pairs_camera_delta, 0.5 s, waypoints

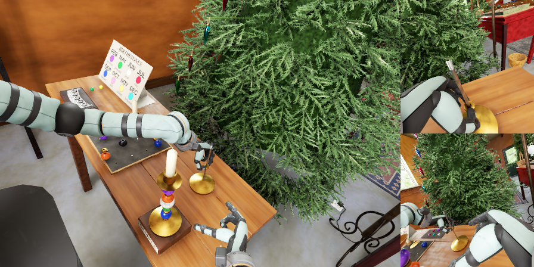R 33 190 531, -64 -25 73, 76 -32 56, 61, tips 13 -11 103, 13 89 104, 5 36 63. L 21 114 762, 16 93 32, -62 35 -70, 7, tips 15 -25 90, 15 -51 92, 5 -37 56. Base. Camera 662, 15 -75 -64

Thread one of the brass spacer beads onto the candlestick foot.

R: position x=+0 y=+0 z=+0 rotation rx=+0.0 ry=+0.0 rz=-0.1 grip=-1 thumb thumb_x=+0 thumb_y=+0 thumb_z=+0 index index_x=+1 index_y=+0 index_z=+0 middle middle_x=+0 middle_y=+0 middle_z=+0 | L: position x=-10 y=+48 z=+40 rotation rx=+0.0 ry=+0.0 rz=-0.1 grip=-4 thumb thumb_x=+0 thumb_y=-2 thumb_z=+0 index index_x=+1 index_y=+3 index_z=-1 middle middle_x=+0 middle_y=+0 middle_z=-1 | base forward=+0 left=+0 turn_left=+0.0
